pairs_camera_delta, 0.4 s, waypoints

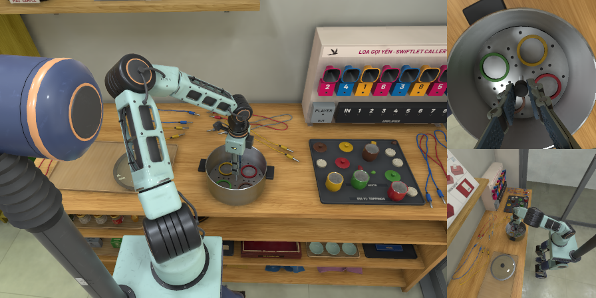R 49 66 1184, 1 67 74, 31 -71 64, 22. Base. Camera 1006, -3 -68 -73

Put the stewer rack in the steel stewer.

position x=+0 y=+1 z=+1 rotation rx=+0.2 ry=-0.2 rz=+0.1 grip=+23
